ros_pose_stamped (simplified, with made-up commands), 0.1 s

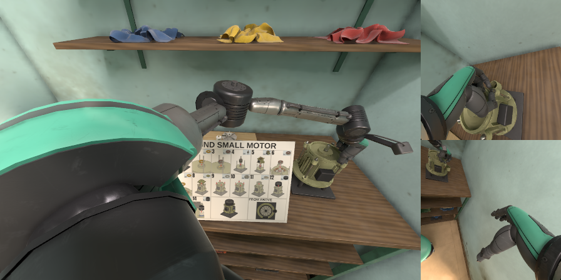R 259 -376 481, 0 0 -100, 99 14 0, 96, tips 15 -12 123, 21 106 124, 4 106 125, -13 107 122, -28 104 102. L 652 121 183, 2 -1 -100, -100 10 -2, 5, tips 18 -33 106, 18 -61 108, 7 -44 71, -10 -39 63, -22 -39 58. Base. Head 57 39. Camera 50 72 587, 42 65 -63, 84 -55 -1
right_pose: {position: {x: 0.2591, y: -0.3762, z: 0.4810}, orientation: {x: 0.657, y: 0.754, z: 0.002, w: 0.001}}
right_gripper: {position: 0.0960}
right_thumb: {thumb_x: 0.0149, thumb_y: -0.0121, thumb_z: 0.1231}
right_index: {index_x: 0.0211, index_y: 0.1057, index_z: 0.1242}
right_middle: {middle_x: 0.0039, middle_y: 0.1063, middle_z: 0.1253}
right_ring: {ring_x: -0.0125, ring_y: 0.1067, ring_z: 0.1216}
right_little: {little_x: -0.0282, little_y: 0.1044, little_z: 0.1022}
left_pose: {position: {x: 0.6523, y: 0.1208, z: 0.1828}, orientation: {x: -0.672, y: 0.740, z: -0.011, w: 0.002}}
left_gripper: {position: 0.0046}
left_thumb: {thumb_x: 0.0176, thumb_y: -0.0329, thumb_z: 0.1060}
left_index: {index_x: 0.0179, index_y: -0.0613, index_z: 0.1078}
left_middle: {middle_x: 0.0066, middle_y: -0.0436, middle_z: 0.0707}
left_ring: {ring_x: -0.0099, ring_y: -0.0394, ring_z: 0.0634}
left_little: {little_x: -0.0215, little_y: -0.0393, little_z: 0.0580}
base: {forward: 0.0000, left: 0.0000, turn_left: 0.000}
head: {pan: 0.993, tilt: 0.681}

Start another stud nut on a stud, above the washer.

right_pose: {position: {x: 0.2591, y: -0.3761, z: 0.4810}, orientation: {x: 0.657, y: 0.754, z: 0.002, w: 0.001}}
left_pose: {position: {x: 0.6524, y: 0.1207, z: 0.1865}, orientation: {x: -0.672, y: 0.740, z: -0.011, w: 0.002}}
left_gripper: {position: 0.0048}
left_thumb: {thumb_x: 0.0177, thumb_y: -0.0332, thumb_z: 0.1060}
left_index: {index_x: 0.0176, index_y: -0.0607, index_z: 0.1076}
left_middle: {middle_x: 0.0066, middle_y: -0.0436, middle_z: 0.0732}
left_ring: {ring_x: -0.0099, ring_y: -0.0394, ring_z: 0.0654}
left_little: {little_x: -0.0215, little_y: -0.0393, little_z: 0.0590}
head: {pan: 0.992, tilt: 0.681}
